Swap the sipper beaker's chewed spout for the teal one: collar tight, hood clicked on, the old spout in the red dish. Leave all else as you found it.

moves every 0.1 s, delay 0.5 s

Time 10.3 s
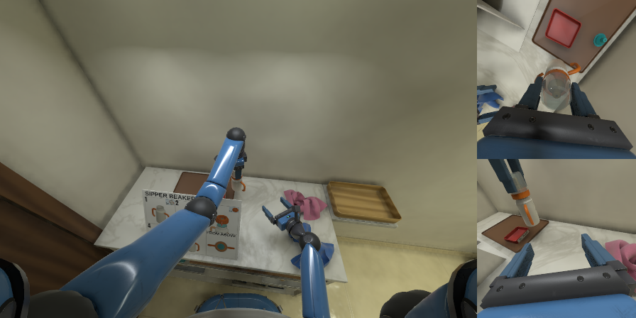C546 R541683353457530585589500545094e550654225 L500665383500600500478500598053e471622310

L526525491500508500500
L513528495500504500500
L504523498
L500514500
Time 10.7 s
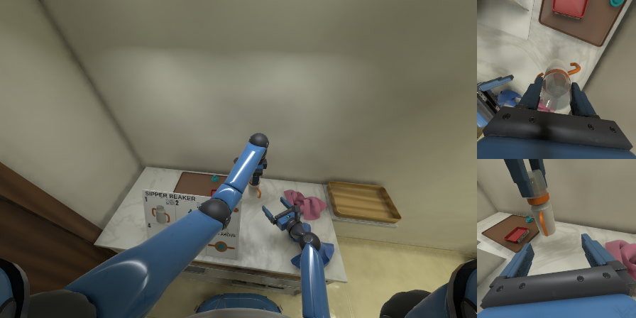C546 R541683353457530585589500545094e550655225 L522666375500600500501500600053e482619307

L499505500
hold
hold
hold
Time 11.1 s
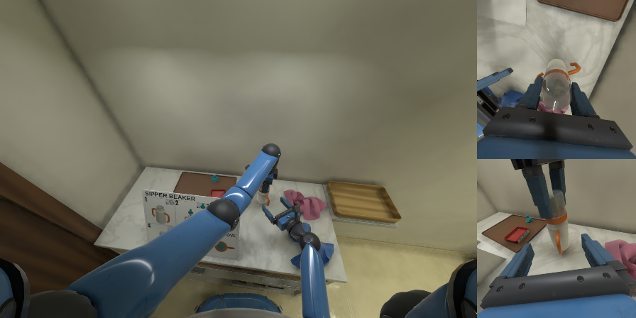C546 R540683353457530585589500545094e550655225 L532677372500600500512501599053e488617306

L500500500
R499504502 L500502500
R497511506500502500500 L500504500
R495519511500503500500 L500506500
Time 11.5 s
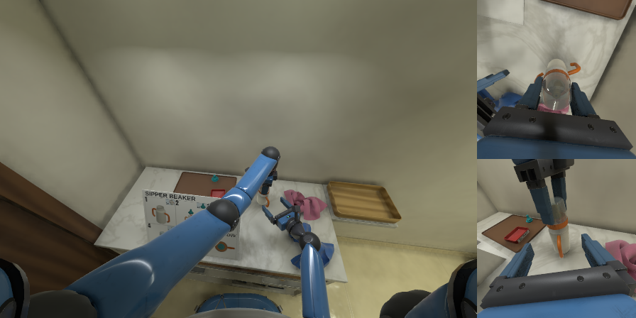C546 R541683353457530585589500545094e550655225 L532679372500600500511500599053e488617306

R494527515500504500500 L500507500
R492529520500504500500 L500506500
R490526524500504500500 L500504500
R490520526 L500503500
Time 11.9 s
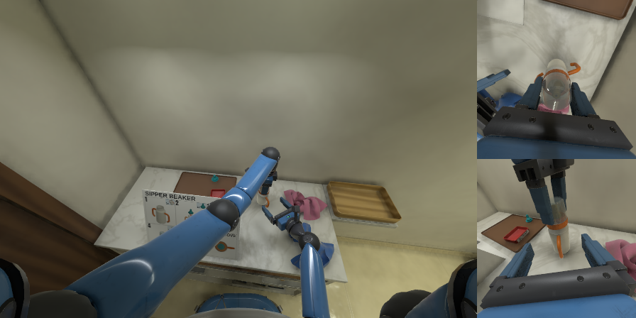C546 R540684354457529585589500545094e551655226 L532680372500600500511500599053e488617306

R489513526
R490508523
R493506517
R496504510
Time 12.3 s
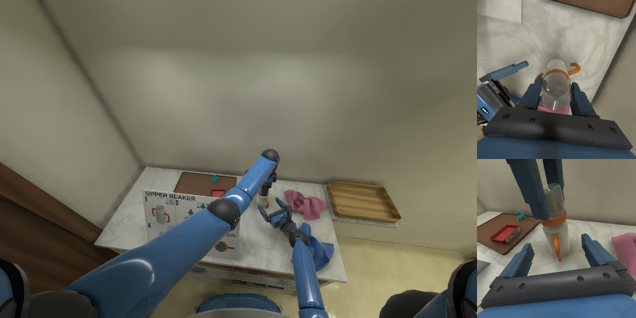C546 R537696362462529588592500540094e553656232 L533683372500600500511500599053e488616306

R498501504
hold
hold
hold
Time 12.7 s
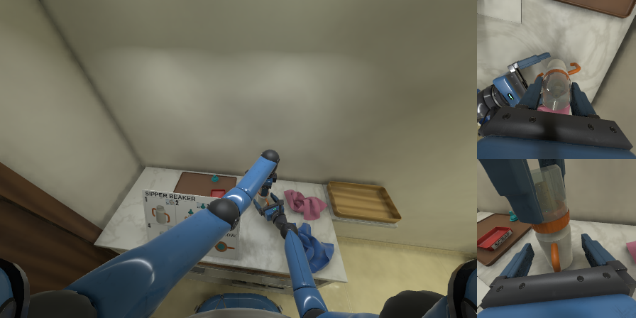C546 R533701372463529588592500538094e554656244 L533684372500600500511500599053e488616306

hold
R500500500500500500460
R500500500500500500460
R500499500500500500460
hold
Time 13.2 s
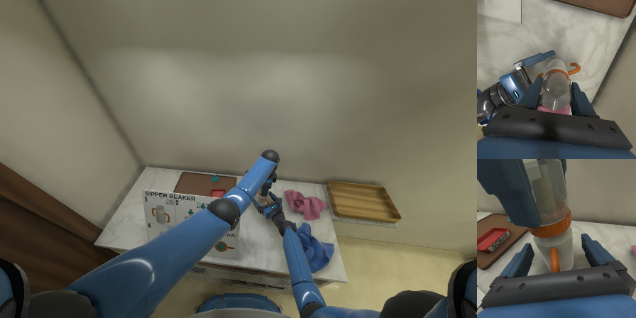C546 R532702374463529588592500539094e554656248 L533684372500600500511500599053e488616306

R500500499500500500460
R500500499500500500460
R500500500500500500460
R500500500500500500490
R500500500500500500490 L500497500
R500500500500500500490 L500493500
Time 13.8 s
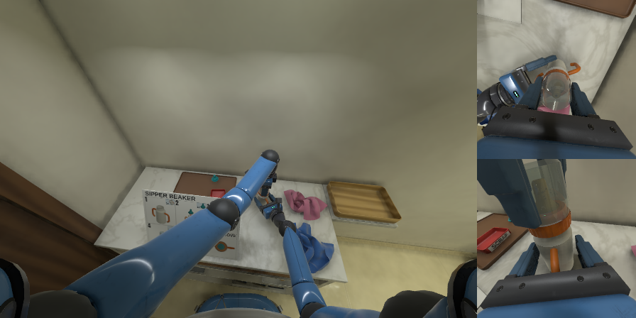C546 R532702374463529588592500539064e554656248 L533684372500600500511500599053e488616306

L500487499
L500483499
L500481500
L500482500
L500487500
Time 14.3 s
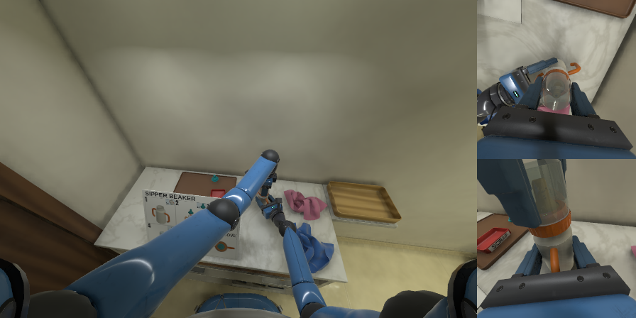C546 R532702374463529588592500539057e554656248 L533683372500600500511500599053e488616306

L500494500
hold
hold
L500492499
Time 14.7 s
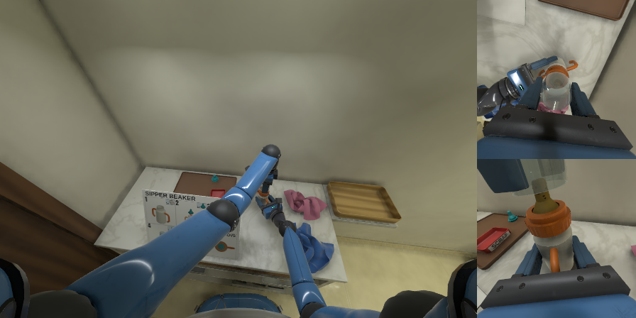C546 R532702374463529588592500539057e554656248 L533675372500600500511500599053e488617306

L499485495
L496484481500499500500
L492488465500498500500
L490495455503497498500
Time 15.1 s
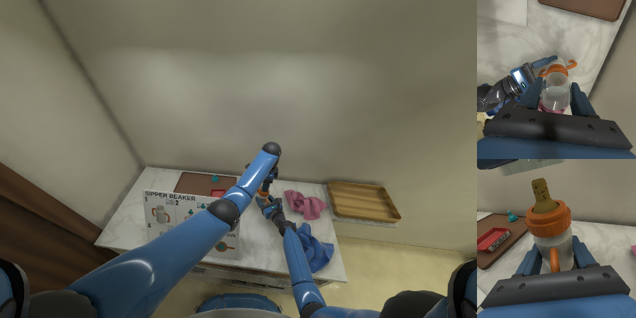C546 R532702374463529588592500539057e554656248 L533673372500600500511500599053e488617306

L489501452505497496500
L488504449506497494500
L487505448507497493500
L488506448506497493500
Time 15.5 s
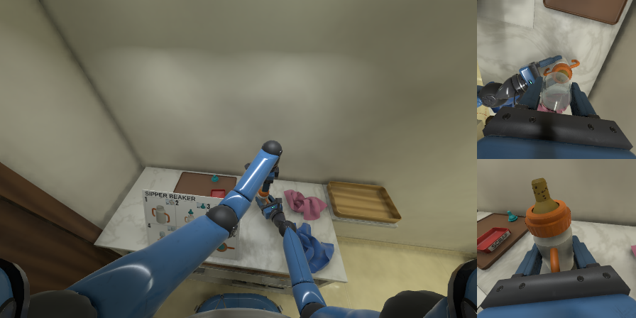C546 R532702374463529588592500539057e554656248 L531667366500600500510500599053e487621303

L489507449503496494500
L489512451500496497500
L489517452498497500500
L491525457495498503500
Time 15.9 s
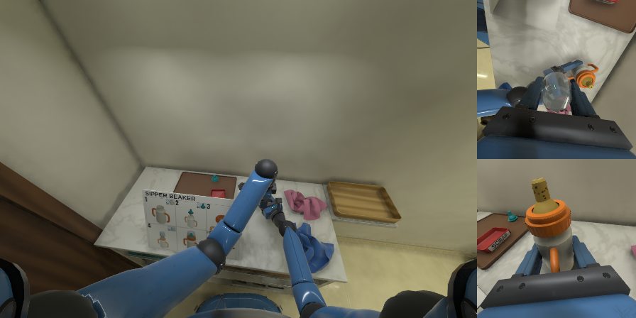C546 R532702374463529588592500539057e554656248 L527667345508599510505490599053e478640285

L492533463492498506500
L495542475491498508500
L498548487491499509500
L499550495494500506500
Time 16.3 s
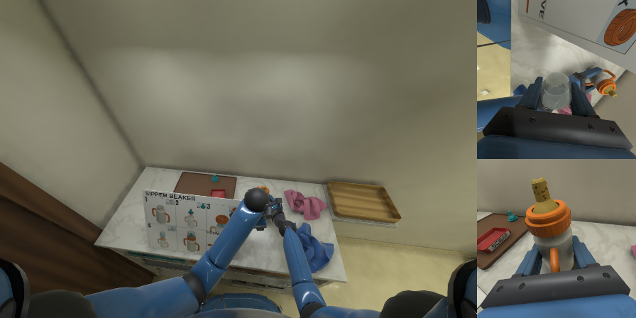C546 R532702374463529588592500539057e554656248 L522671323514598515499485599053e467651265

L500549498
L500542499
L500532500
L500521500
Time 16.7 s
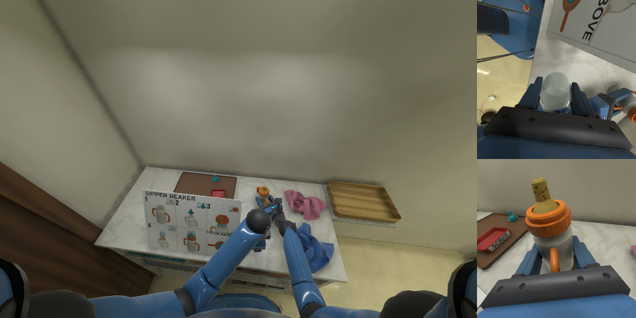C546 R532702374463529588592500538057e554656248 L519687309504600504497496600053e460654256

L500512500
L500506500
hold
hold
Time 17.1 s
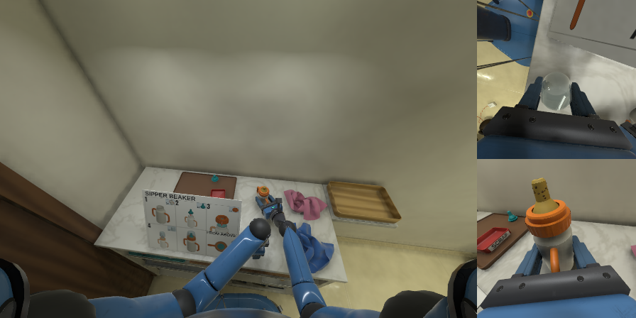C546 R532702374463529588592500539057e554656248 L519707308500600500497500600053e459655255

hold
L500500500500500500518
hold
hold
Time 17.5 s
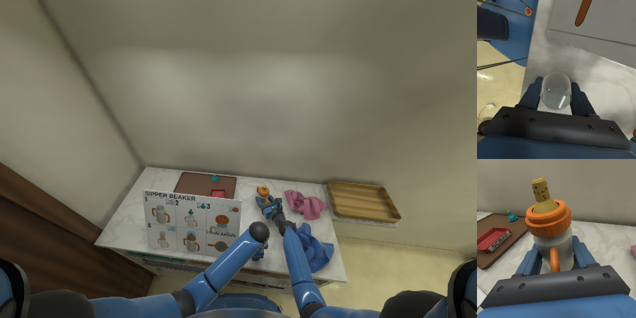C546 R532702374463529588592500539057e554656248 L518713308500600500497500600053e459655254

hold
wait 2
L500496500
L500488500
L500479500
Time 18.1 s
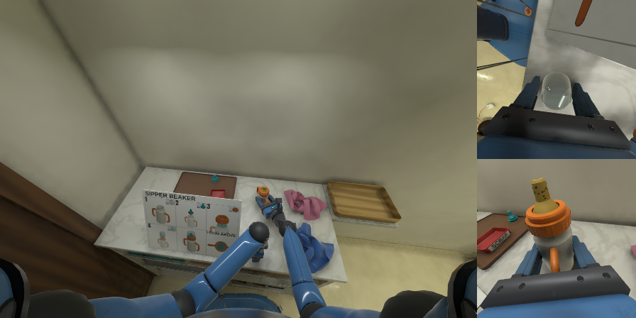C546 R532702374463529588592500539057e554656248 L518713308500600500497500600070e459655254

L500471500
L500463500
L500456501
L500451501502500497500
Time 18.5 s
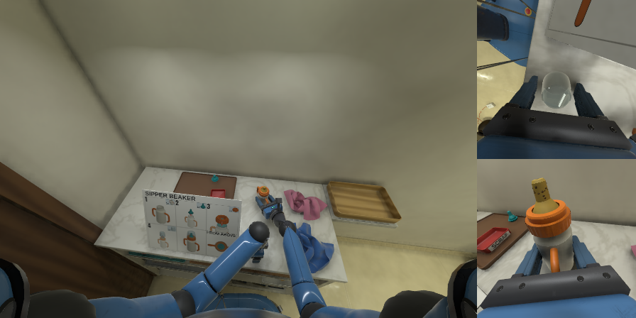C546 R532702374463529588592500539057e554656248 L519711308500600500497500600071e459655254

L500449501508500491500
L500451503511503488500
L501457510512509490500
L504465516511514494500
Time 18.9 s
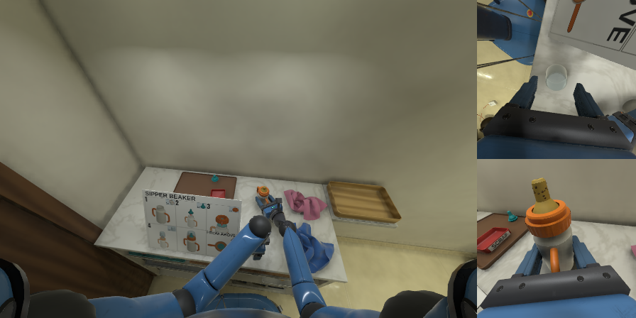C546 R532702374463529588592500539057e554656248 L519697308501600501497499600071e460655255

L505474520509516497500
L506480526508520501500
L508483534510527505500
L510485541510533508500
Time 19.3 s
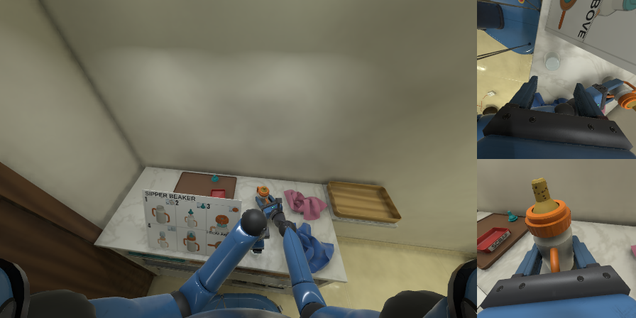C546 R532702374463529588592500539057e554656248 L519675309514598513500487599071e458655254

L511488546509537511500
L511492549507540512500
L511495550504541514500
L511497549500540515500
